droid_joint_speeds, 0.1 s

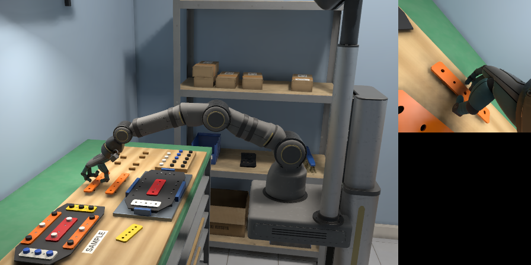R joints -7 58 -4 51 -1 34 7, 708 64 22, 0 0 -100, 100 -1 0, 19, tips 14 17 90, 14 62 92, 5 36 62. Torso joints 496. Base. Camera 155 1283 608, 15 -94 -30, -99 -16 1

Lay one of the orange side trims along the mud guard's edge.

[0.00, 0.00, 0.00, 0.00, 0.00, 0.00, 0.00, 0.84, 0.010, 0.020, 0.000, 0.010, -0.020, 0.000, 0.000, 0.000, 0.000, 0.000, 0.000, 0.000, 0.00]
